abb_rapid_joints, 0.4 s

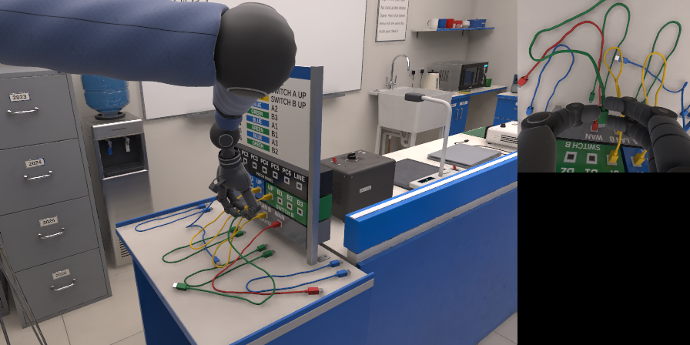R joints 83 45 -104 110 -61 -20 51, 735 -195 966, 22 11 -97, -17 98 8, 6, tips 0 -16 159, 15 9 161, -15 15 160. Torso joints 903. Base. Camera 182 -1051 1464, 55 76 -34, 80 -59 -2
MoveAbsJ [82.5,45.0,-104.4,109.7,-60.9,-20.3,51.2], vmax, fine, tool0;
g_MoveTo 5.6;
Set_thumb [0.0,-16.3,159.1];
Set_index [15.2,8.8,161.2];
Set_middle [-15.2,14.8,160.1];
Set_torso [903.4];
Set_base [0.0,0.0,0.0];

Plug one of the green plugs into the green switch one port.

MoveAbsJ [82.1,41.0,-102.6,101.5,-60.6,-19.6,59.5], vmax, fine, tool0;
g_MoveTo 0.0;
Set_thumb [0.0,1.9,147.0];
Set_index [15.2,-7.4,151.0];
Set_middle [-15.2,-0.5,151.5];
